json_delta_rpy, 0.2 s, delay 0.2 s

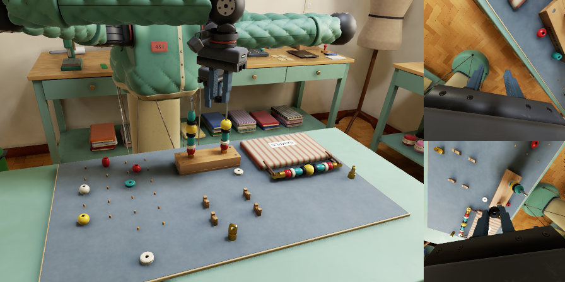R 769 -74 237, 0 0 -100, -85 -52 0, 24. L 537 23 124, 0 0 -100, 48 -88 0, 44. Camera 1409 -410 500, -79 39 -48, 43 90 4

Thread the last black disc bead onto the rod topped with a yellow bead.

{"right": {"position": {"x": -9.9, "y": 11.9, "z": 4.2}, "rotation": {"roll": -0.1, "pitch": -0.1, "yaw": -1.1}, "grip": 0.20}, "left": {"position": {"x": 0.0, "y": 0.6, "z": -0.3}}}
